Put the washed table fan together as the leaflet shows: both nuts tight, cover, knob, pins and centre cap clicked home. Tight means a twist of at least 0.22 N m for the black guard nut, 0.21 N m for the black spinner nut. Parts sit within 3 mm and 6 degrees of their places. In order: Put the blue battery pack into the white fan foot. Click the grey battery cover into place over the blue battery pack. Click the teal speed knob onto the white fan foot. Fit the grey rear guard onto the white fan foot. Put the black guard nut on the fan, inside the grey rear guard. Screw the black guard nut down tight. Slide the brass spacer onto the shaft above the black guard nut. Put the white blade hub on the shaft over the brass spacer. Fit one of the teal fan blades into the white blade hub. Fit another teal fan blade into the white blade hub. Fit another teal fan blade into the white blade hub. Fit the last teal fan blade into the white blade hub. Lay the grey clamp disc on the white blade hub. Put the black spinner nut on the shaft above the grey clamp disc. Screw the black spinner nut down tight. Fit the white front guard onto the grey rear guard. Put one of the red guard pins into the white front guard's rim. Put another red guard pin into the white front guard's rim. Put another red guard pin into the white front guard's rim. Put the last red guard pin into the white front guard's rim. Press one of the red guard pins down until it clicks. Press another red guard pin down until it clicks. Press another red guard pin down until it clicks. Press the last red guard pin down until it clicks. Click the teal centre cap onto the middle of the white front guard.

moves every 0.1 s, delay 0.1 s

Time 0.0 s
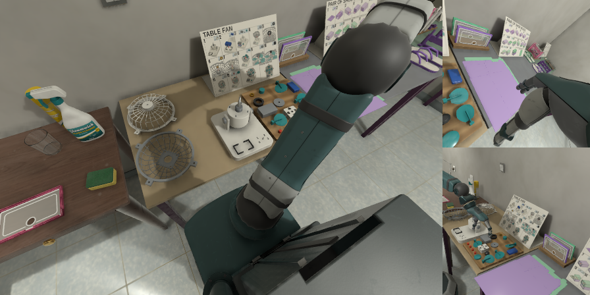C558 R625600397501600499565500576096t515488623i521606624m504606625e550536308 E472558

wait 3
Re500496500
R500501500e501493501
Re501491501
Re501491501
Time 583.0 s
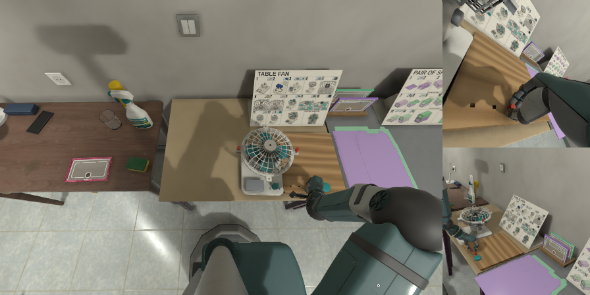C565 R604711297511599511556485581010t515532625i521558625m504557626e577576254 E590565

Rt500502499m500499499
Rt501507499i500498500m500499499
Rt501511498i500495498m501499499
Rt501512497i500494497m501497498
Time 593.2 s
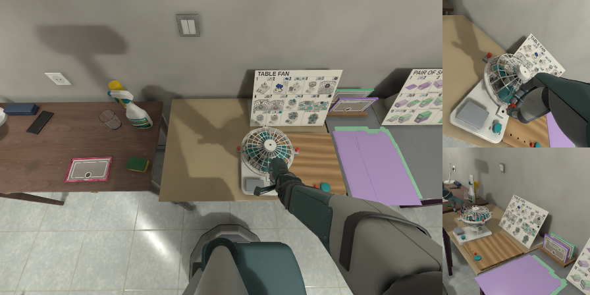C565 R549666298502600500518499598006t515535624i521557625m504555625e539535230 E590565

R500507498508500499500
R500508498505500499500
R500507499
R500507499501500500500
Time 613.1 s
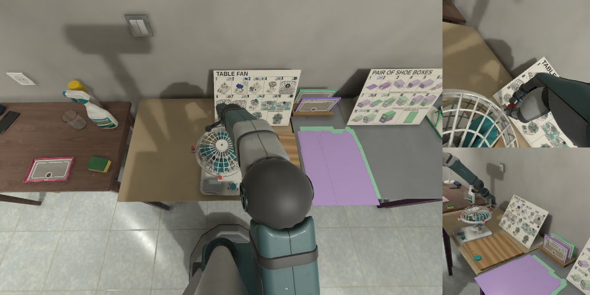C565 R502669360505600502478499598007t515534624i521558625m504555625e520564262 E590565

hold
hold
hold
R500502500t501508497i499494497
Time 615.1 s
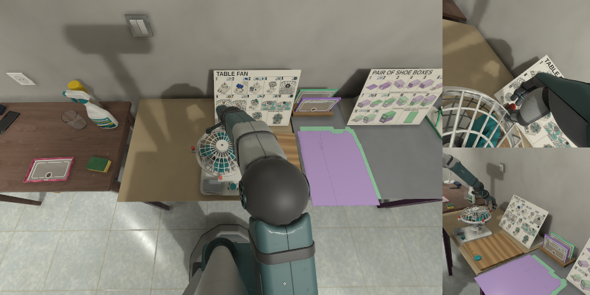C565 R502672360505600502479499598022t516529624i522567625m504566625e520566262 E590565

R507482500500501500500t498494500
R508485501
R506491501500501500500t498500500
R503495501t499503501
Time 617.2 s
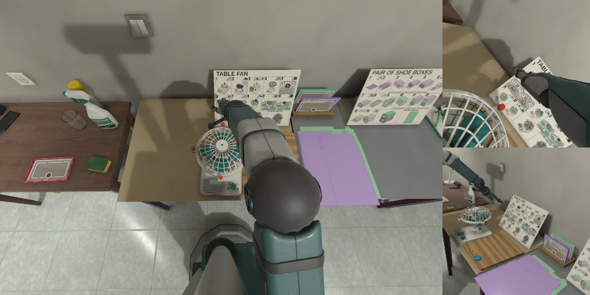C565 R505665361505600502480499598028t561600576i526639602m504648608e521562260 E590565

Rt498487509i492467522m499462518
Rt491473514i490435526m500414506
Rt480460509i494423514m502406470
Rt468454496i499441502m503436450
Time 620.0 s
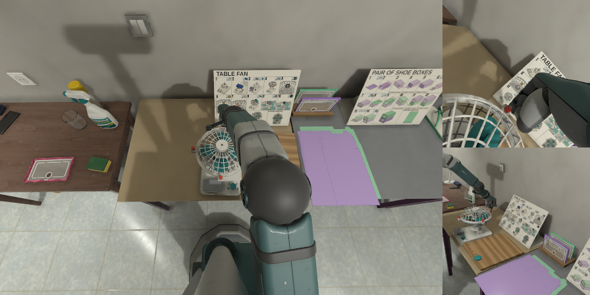C565 R503672361500600501486499599000t521544581i517548625m506544574e520566263 E590565

R501499499
R501491499i500497499
R500483500
R500482500i500497499
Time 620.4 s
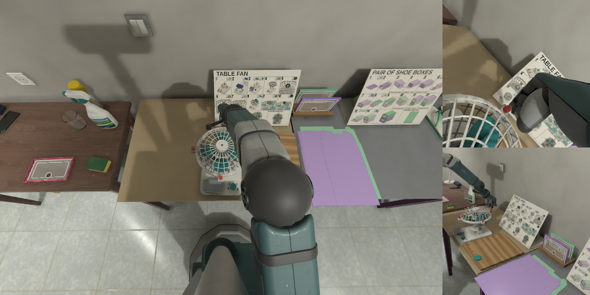C565 R503669361500600500486500599000t521544581i517547624m506544574e520565262 E590565

R500488500i500498500
R500494500
Ri500500501
Ri500502501
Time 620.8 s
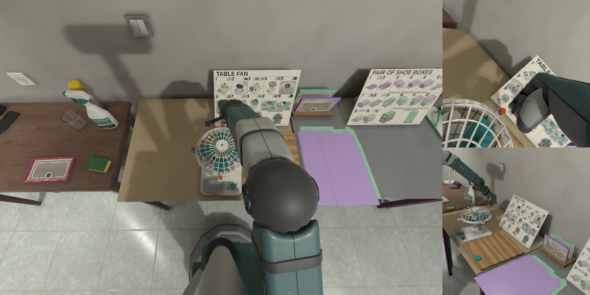C565 R503665361500600500486500599000t521544581i518546624m506544574e521563260 E590565

R500500500
hold
hold
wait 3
R500495500
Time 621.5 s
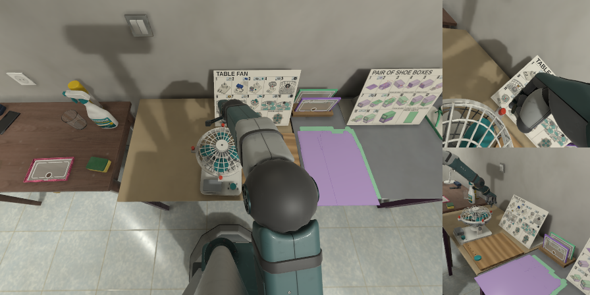C565 R503665361500600500486500599000t521544581i518548625m506544574e521563261 E590565

R500490500
R500488499
R500489499
R500493500
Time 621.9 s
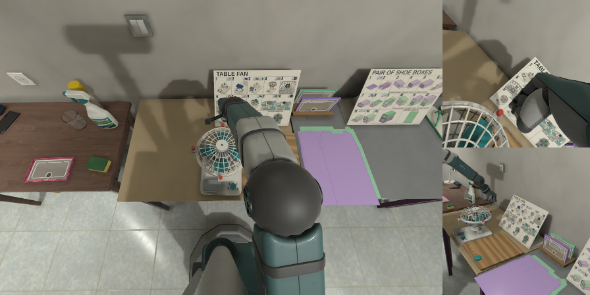C565 R503661361500600500486500599000t521544581i518548625m506544574e521561260 E590565

R500497500
hold
hold
B499500500
B491500500
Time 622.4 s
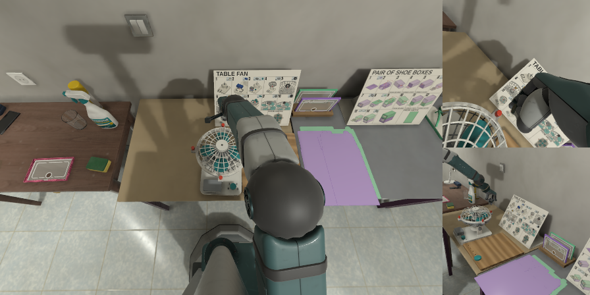C565 R503660361500600500486500599000t521544581i518548625m506544574e521560259 E590565

B477500500
B462500499
B451500499
B446500499
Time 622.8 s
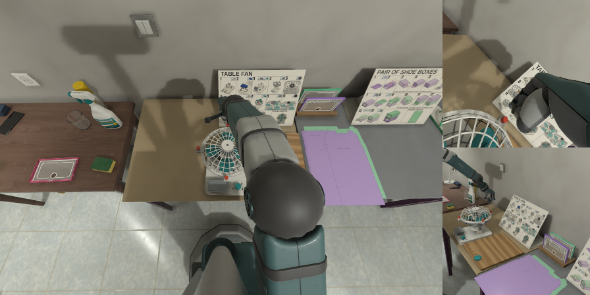C565 R502660361500600500486500599000t521544581i518548625m506544574e517560259 E590565

B447500499
B454500499
B465500499
B481500500
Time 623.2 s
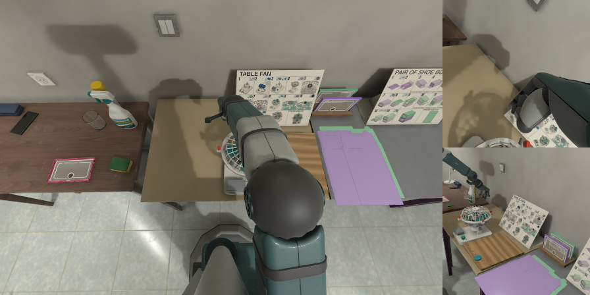C565 R503660361500600500486500599000t521544581i518548625m506544574e522560259 E590565

hold
hold
hold
hold
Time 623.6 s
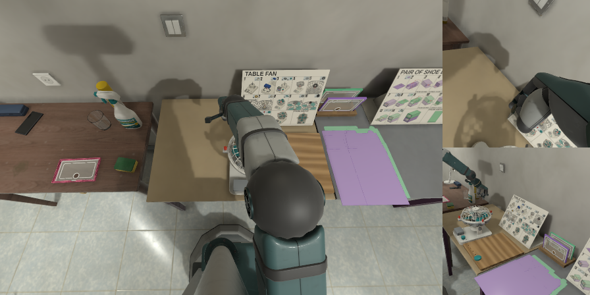C565 R503660361500600500486500599000t521544581i518548625m506544574e521560259 E590565

hold
hold
hold
hold
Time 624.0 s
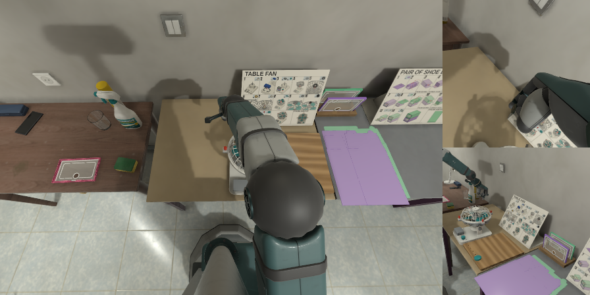C565 R503660361500600500486500599000t521544581i518548625m506544574e521560259 E590565

R500501495
R501502489
R501503478
R501504469500499500500
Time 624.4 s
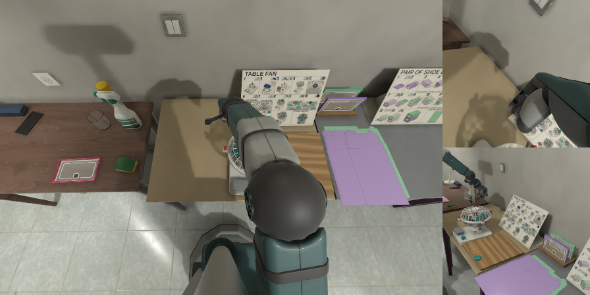C565 R503660359500600500486500599000t521544581i518548625m506544574e521559258 E590565

R502506459
R503507453
R503507456
R502506463499499500500
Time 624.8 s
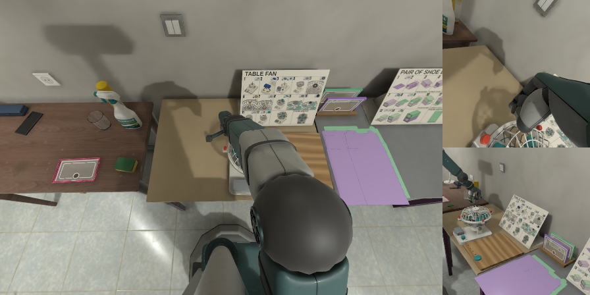C565 R504663343500600501485499599000t521544581i518548625m506544574e522550250 E590565

R501504475
R501503485
R501501493
hold
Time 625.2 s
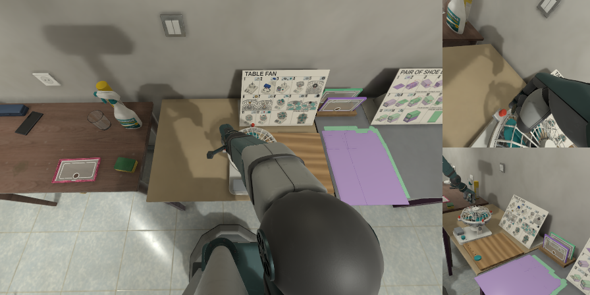C565 R505664331500600500485500599000t521544581i518548625m506544574e522546246 E590565

R500500500
hold
hold
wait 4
R500506499
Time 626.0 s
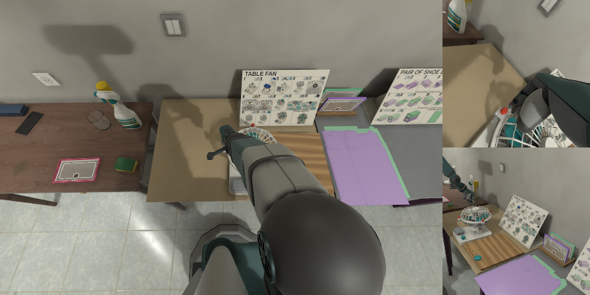C565 R505665331500600500485500599000t521544581i518548625m506544574e522546246 E590565

R501511499
R501513500
R500512500
R500510499
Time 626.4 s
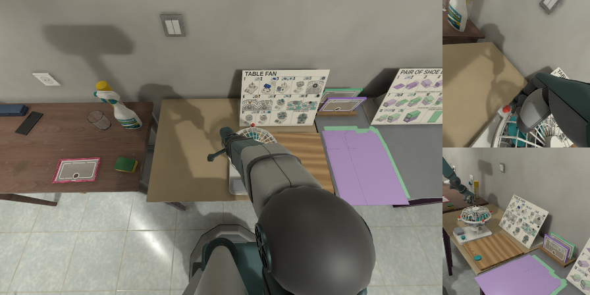C565 R505668331500600500485500599000t521544581i518548625m506544574e522547248 E590565

R500509498
R501511497
R501512496
Ri499500500
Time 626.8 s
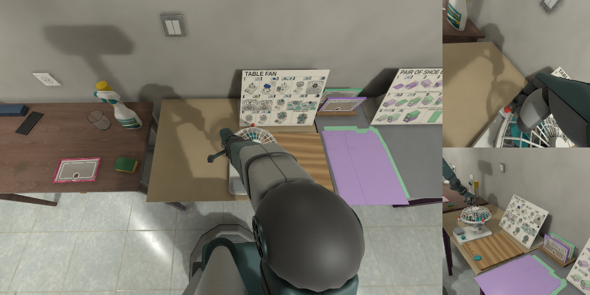C565 R505671331500600501485499599000t521544581i518548625m506544574e521549250 E590565

R501508497
hold
hold
R501504498
R501500498
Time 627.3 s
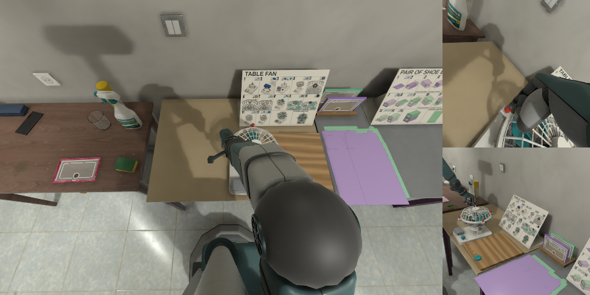C565 R505671331500600501485499599000t521544581i517547624m506544574e521549250 E590565

R501491499
R501483500500500500500
R500482500
R500488500
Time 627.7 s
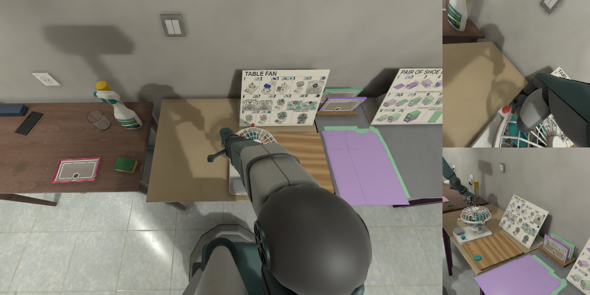C565 R505668330500600500485500599000t521544581i517548625m506544574e522547247 E590565

R500495500
R500498500
hold
hold
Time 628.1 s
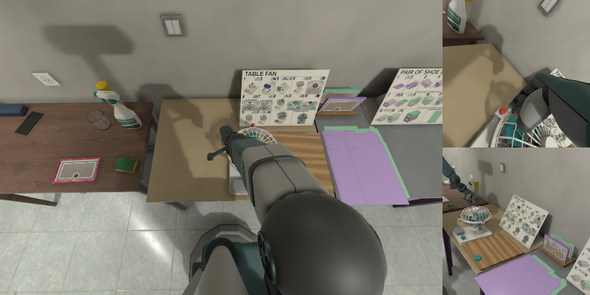C565 R505665330500600500485500599000t521544581i517548625m506544574e522545245 E590565

hold
hold
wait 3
R501495500
R502489498
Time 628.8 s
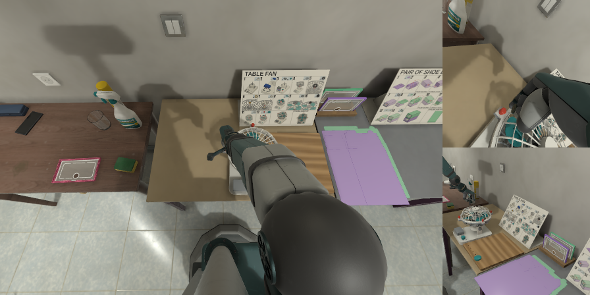C565 R505665330500600500485500599000t521544581i517548625m506544574e522545245 E590565

R509485493500501500500
R517485486500503500500
R527490478500505500500
R534497471500506500500
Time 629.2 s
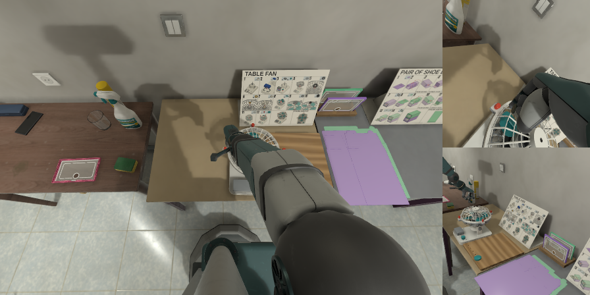C565 R510659326500600501488499599000t521544581i517548625m506544574e524541241 E590565

R538500465499507500500
R539500461499508500500
R538500459499509500500
R534501461500508500500
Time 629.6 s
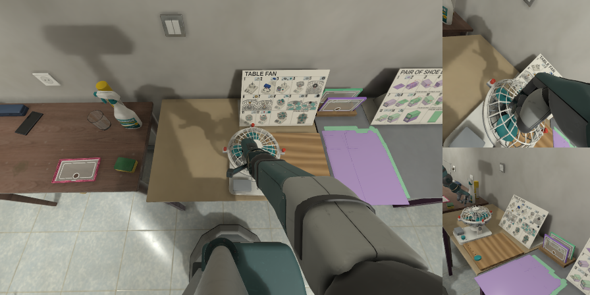C565 R525658311500600500499500600000t521544581i517548625m506544574e529535232 E590565

R527507468500506499500
R520513476499504499500
R512515487499503500500
R505513495
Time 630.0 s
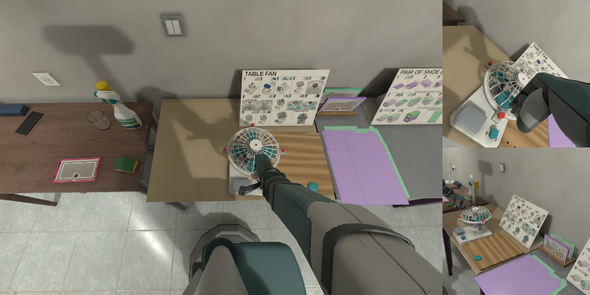C565 R535662299500600500507500600000t521544581i517548625m506544574e533533226 E590565

R502508499
hold
hold
hold
hold
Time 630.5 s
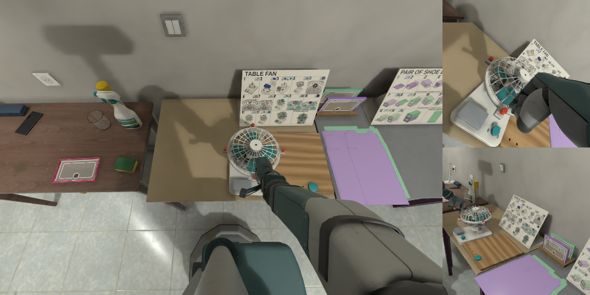C565 R536665298500600500508500600000t521544581i517548625m506544574e534534229 E590565

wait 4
R500506499
R500512499
R500513499
R500511499
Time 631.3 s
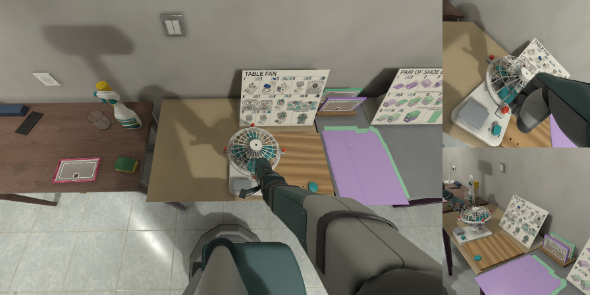C565 R536667298500600500508500600000t521544581i517548625m506544574e534535231 E590565

R500510498
R500509497
R500511497499500500500i500499500
R500511496
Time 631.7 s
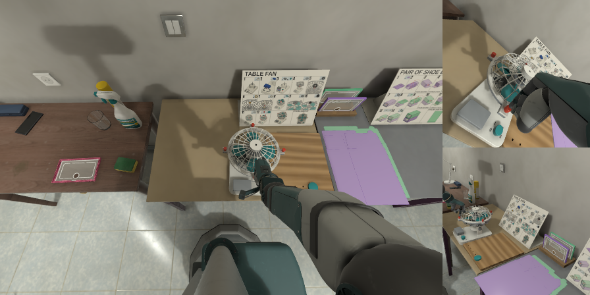C565 R536670298500600501508499600000t521544581i517549625m506544574e534537235 E590565

R500508497
hold
hold
R500504497
